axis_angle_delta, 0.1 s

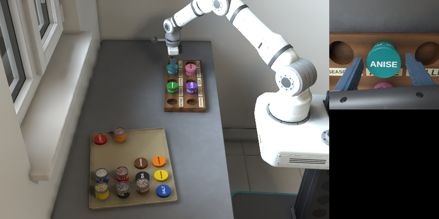R 527 -475 66, 0 0 -100, 14 -99 0, 66. Base. Camera 449 1318 1196, 5 -79 -62, -100 -7 0

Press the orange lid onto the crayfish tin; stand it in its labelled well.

position: 0.0 0.2 1.8
base: 0.0 0.0 0.0
